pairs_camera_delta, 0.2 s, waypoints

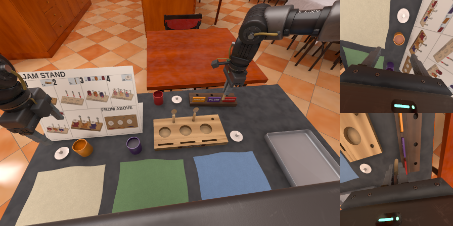R 259 -101 645, 0 60 80, -5 -80 60, 11. L -359 48 433, 0 60 80, -9 -80 60, 80. Base. Head -7 53. Camera 585, 0 -61 -80

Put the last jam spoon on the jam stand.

R: position x=-25 y=+32 z=-20 rotation rx=-0.5 ry=-0.9 rz=-0.9 grip=-3 | L: position x=+0 y=+0 z=+0 | base forward=+0 left=+0 turn_left=+0.0
